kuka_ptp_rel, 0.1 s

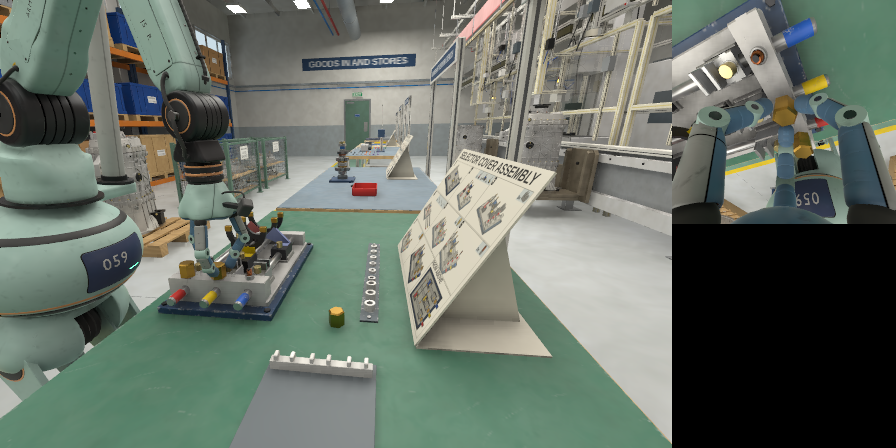R joints 11 26 130 3 19 130, 355 -71 888, 0 0 -100, -80 -60 0, 27, tips 0 -22 146, 21 9 146, -16 12 146. Torso joints 305. Base. Camera 646 -556 1120, -14 95 -29, 99 14 -2

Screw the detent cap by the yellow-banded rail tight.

GRIP(34.4)
SET_thumb({thumb_x 0.0, thumb_y 1.3, thumb_z 0.1})
SET_index({index_x -1.2, index_y -1.0, index_z 0.0})
